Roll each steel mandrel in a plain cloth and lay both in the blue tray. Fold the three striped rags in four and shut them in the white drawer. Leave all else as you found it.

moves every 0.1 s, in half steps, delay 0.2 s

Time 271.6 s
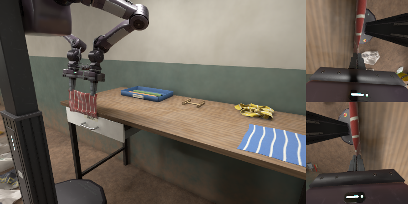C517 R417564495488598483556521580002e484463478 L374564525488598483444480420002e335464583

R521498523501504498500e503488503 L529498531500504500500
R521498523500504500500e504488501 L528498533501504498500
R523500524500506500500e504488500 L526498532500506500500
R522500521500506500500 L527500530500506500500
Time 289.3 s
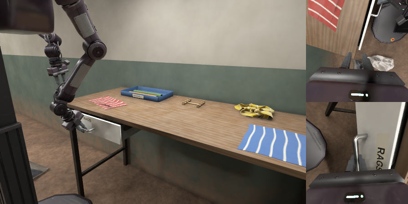C517 R399616487533581548545442568012e432498466 L357558527507599515458517411034e293450541

R467498459492498510500
R467498459490498509500
R467498459489500511500
R467498459490500509500
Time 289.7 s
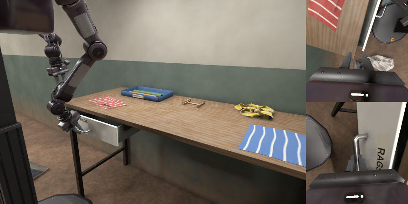C517 R396616482530585544547447571012e433499465 L358558527507599515458517411034e293450541

R465498458492500510500
R462498455489500511500
R462498455489500511500e498500499
R461498452489500511500e497502497
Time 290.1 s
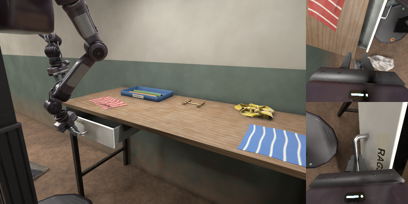C517 R392616476527588539549453574012e434500463 L358558527507599515458517411034e293450541

R460498450489500513500e507506488
R460498450487500512500e512508481
R460498450489500513500e509508482
R460498450489500513500e503508486
